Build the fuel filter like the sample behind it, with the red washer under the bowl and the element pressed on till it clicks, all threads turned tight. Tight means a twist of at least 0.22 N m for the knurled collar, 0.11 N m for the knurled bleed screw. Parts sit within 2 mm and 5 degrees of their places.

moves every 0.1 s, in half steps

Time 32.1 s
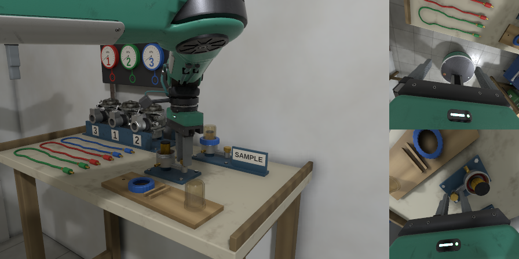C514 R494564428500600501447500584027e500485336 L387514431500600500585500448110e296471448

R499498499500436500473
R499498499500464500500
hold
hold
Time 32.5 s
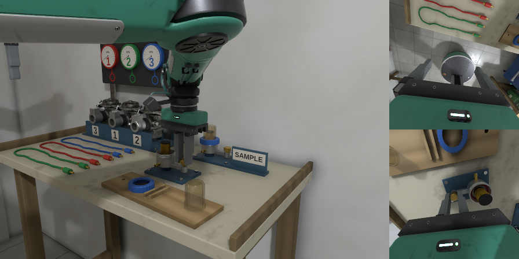C514 R494564427500600500423500564018e499485337 L387514431500600500585500448110e296471448

R499498499500506500500
R499498499500532500500
R499498499500562500500
R499500499500588500500
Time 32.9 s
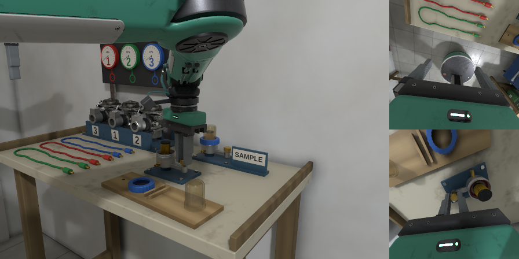C514 R494564428500600500441500581018e500484337 L387514431500600500585500448110e296471448

R499500499499606499500
R499500499499612499500
R499500499499614499500e493492507
R500500497500614500500
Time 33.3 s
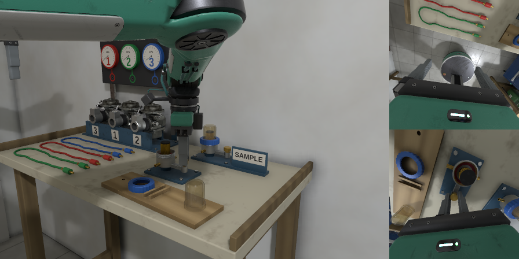C514 R494564428500600500519500598018e499483337 L387514431500600500585500448110e296471448

R500500497499614499500
R500500497499614499500
R500500497499614499500
R500500497500614500500e494492510
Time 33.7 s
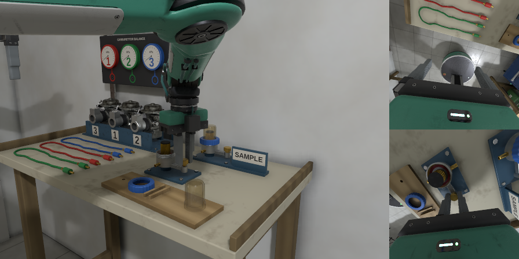C514 R494564428500600500587500549018e499482338 L387514431500600500585500448110e295471448

R498500496499614499500
R498500496499614499500
R498500496499614499500
R498500496499614499500
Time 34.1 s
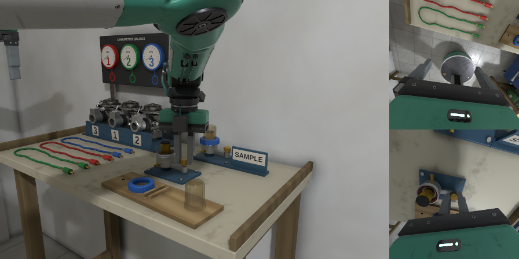C514 R494564428500600500594500467018e498479338 L387514431500600500585500448110e296471448

R498500496499616499500
R497500497499616499500e491488510
R497500497499614499500
R497500497499612499500
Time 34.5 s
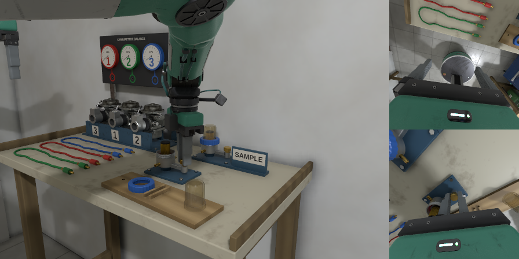C514 R494564428500600501535501406018e497477339 L387514431500600500585500448110e296471448

R497500497499614499500
R497500497497614500500
R497500497497614500500
R497500497499614499500e488486513
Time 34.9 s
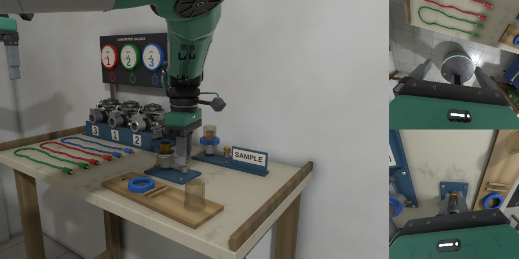C514 R494564428500600500452500412018e496474340 L387514431500600500585500448110e296471448

R497500497500610500500
R497500497500590500500
R497500497500566500500
R497500497500536500500
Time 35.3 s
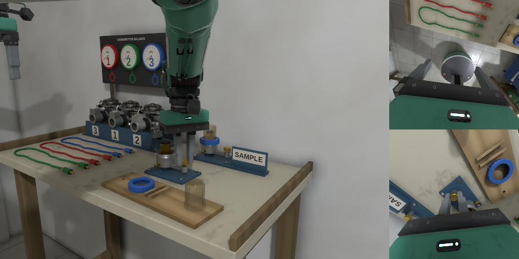C514 R494564428500600501407500462018e495471341 L387514431500600500585500448110e296471448

hold
hold
R499500499500498500510
R499500499500498500509
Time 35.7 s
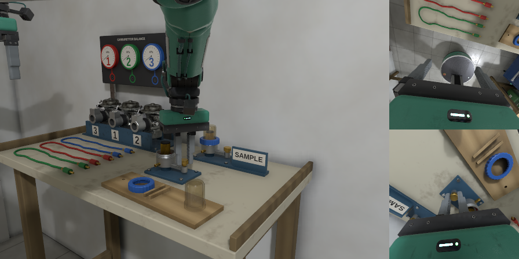C514 R494564428500600501406500467024e495471341 L387514431500600500585500448110e296471448

hold
R499496499500500500500
R499496499500496500500
R499498499500468500500
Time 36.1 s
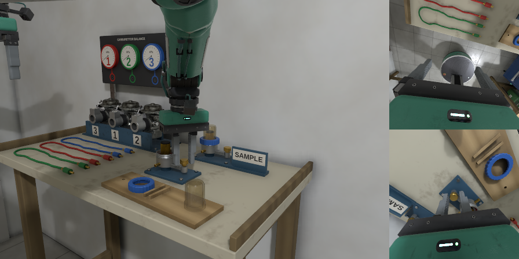C514 R494564428500600500407500463027e495471341 L387514431500600500585500448110e296471448

R500498497500438500500
R500498497500412500500
R499498499500394500500
R499498499500386500500
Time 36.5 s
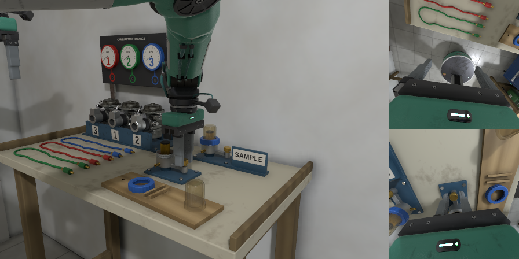C514 R494564428500600500453500412027e496474340 L387514431500600500585500448110e296471448

R499498499501386501500e500512503
R500498497501386501500
R500496497501386501500
R500498497500386500500
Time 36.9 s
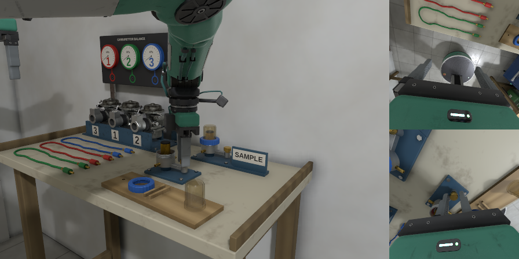C514 R494564427500600500536500407027e497476339 L387514431500600500585500448110e296471448

R500498500500386500500
R499500499501386501500
R499498499501386501500
R499498499501386501500
